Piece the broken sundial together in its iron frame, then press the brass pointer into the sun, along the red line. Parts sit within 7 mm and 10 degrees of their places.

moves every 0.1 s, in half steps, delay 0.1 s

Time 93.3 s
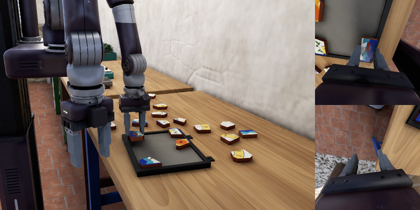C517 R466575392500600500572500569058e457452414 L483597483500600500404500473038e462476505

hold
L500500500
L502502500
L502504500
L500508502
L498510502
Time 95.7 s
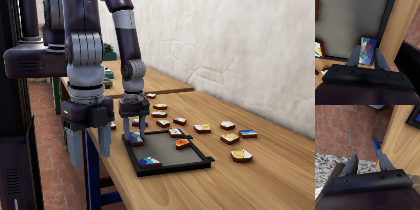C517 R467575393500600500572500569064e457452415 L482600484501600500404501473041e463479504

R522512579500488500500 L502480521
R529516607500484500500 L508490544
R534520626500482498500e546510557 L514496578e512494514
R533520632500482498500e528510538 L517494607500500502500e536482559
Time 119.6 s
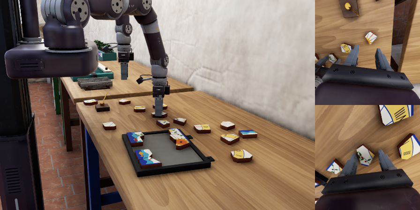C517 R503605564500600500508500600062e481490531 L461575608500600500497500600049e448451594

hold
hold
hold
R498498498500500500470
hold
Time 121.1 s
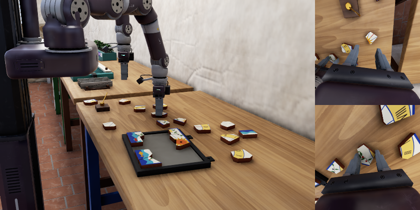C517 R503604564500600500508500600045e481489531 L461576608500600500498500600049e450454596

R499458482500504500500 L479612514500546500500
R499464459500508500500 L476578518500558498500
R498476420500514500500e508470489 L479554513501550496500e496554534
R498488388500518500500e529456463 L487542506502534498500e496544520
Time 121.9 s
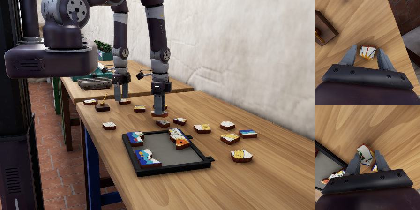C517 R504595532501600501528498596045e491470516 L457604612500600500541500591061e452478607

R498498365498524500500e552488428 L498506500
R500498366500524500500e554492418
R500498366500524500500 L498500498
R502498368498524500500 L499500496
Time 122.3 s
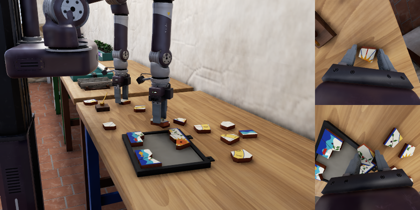C517 R504594505501600501544498590045e502468499 L456606612500600500541500591061e452479607

R502500366498524500500
R502500368498524500500
R500500368498524500500
R500500368498524500500
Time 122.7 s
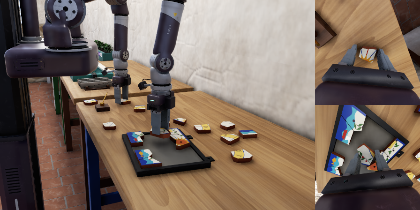C517 R505595474501600501560499580045e509468473 L456606612500600500541500591061e452479607

R500500378498522500500
R501500394498520500500
R501498425498514500500
R502498454498508500500
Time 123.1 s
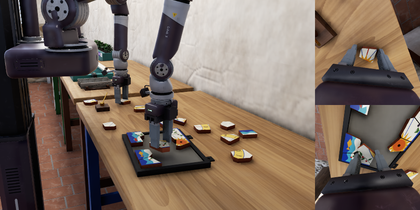C517 R505595452501600501570499571045e508468451 L456606612500600500541500591061e452479607

R502502478498504500500
R499508492
R498510498
R498506500
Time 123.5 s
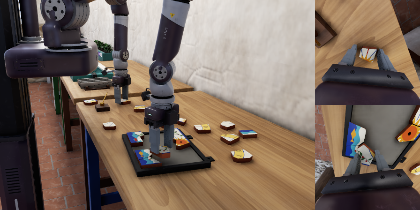C517 R505596449501600500572499570045e508470448 L456606612500600500541500591061e452479607

R498502500
R498500500 L498498500
hold
R500500500
hold
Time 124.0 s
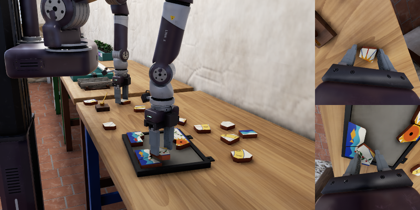C517 R505597449501600500572499570045e508470448 L456606612500600500541500591061e452479607

hold
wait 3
R498498502 L498498502
hold
hold
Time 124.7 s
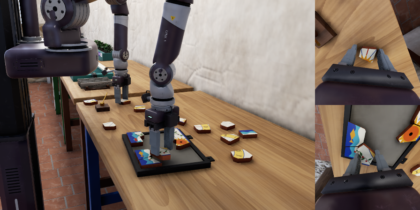C517 R505597450501600500572499570045e509470448 L456606612500600500541500591061e452479607

hold
R498500498
R498502498
R498506498
R498508500
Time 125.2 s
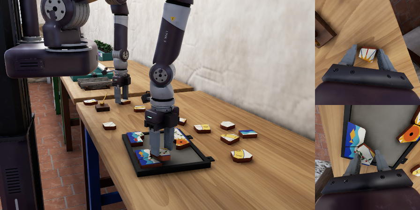C517 R505598449501600500572499570045e509471448 L456606612500600500541500591061e452479607

R498510500
R498510500
R498510500 L500498500
R498510500
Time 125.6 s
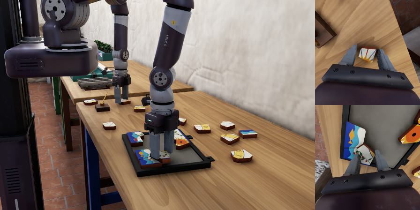C517 R505600449501600500572499570045e510474448 L456606612500600500541500591061e452479607

R498506498
R496502497 L498498500
R494500497
hold
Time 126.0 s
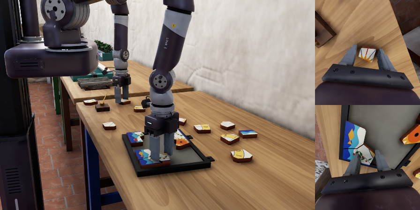C517 R505601449501600500572499570045e510475447 L457606612500600500541500591061e452479607

hold
hold
R498498500500500500510 L498498500500500498470
R498498500500500500503
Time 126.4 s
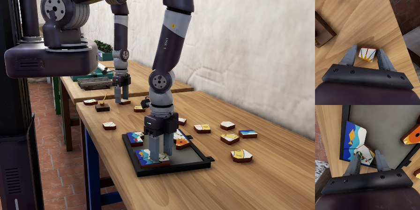C517 R505601449501600500572499570055e510475447 L456605612501600500541499591044e452479607

L498500500500500500500
hold
hold
hold
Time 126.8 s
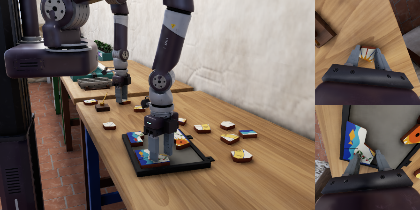C517 R505601449501600500572499570048e510475447 L456605612501600500541500591044e452479607

hold
hold
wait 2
R498492500 L498486500
R498486500 L498470500
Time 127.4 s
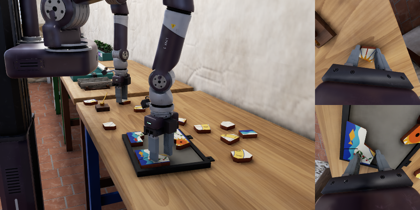C517 R505600449501600500572499570048e510474447 L456604612500600500541500591044e452478607

R498482498 L500446500
R498484498 L498428500
R498490500 L498420498
L498424500
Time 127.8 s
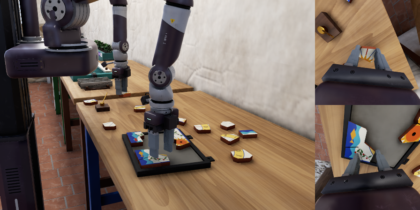C517 R505598449501600500572499570048e509472448 L456591612500600501541499591044e450465604

L498440500
L500458500
L500478500
Le530486538
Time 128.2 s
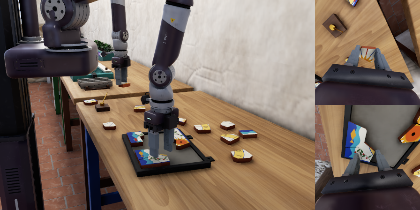C517 R505598449501600500572499570048e509472448 L457582612500600500541500591044e447457601

Le531492542
Le531494542
Le531492540
Le531492540
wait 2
B500497502
B501490510
B503478520
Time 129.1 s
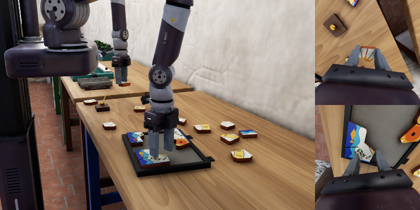C517 R505598449501600500571499570048e510472447 L456582612500600500541500591044e447457600

B505467531
B506456540
B508447549
B509440556
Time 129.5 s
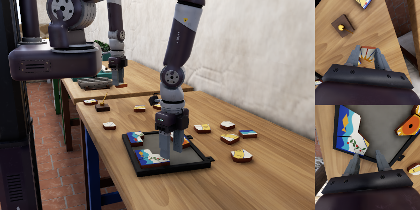C517 R519598444501600500563499578048e523472442 L451582600500600500530500595044e444457587

B511436560
B511433563
B511433563
B511434561
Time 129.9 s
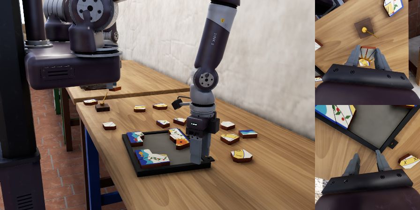C517 R538598440501600500550499587048e545472439 L447582583500600500514500599044e441457567

B511437558
B509443553
B507450547
B506459538
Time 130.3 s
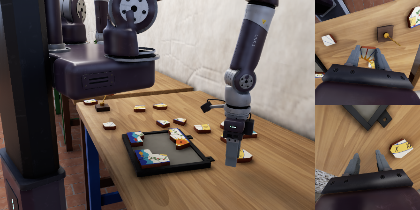C517 R561598438501600501533499594048e565472439 L446582563500600501496499600044e442457549

B504470528
R496496501 B502482518
B501493507
hold
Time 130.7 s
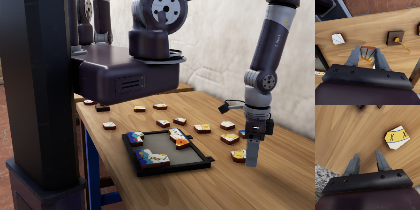C517 R568598439501600501528499596048e572471440 L445582557500600501490499600044e442457542

hold
hold
hold
R501498494 L503498494
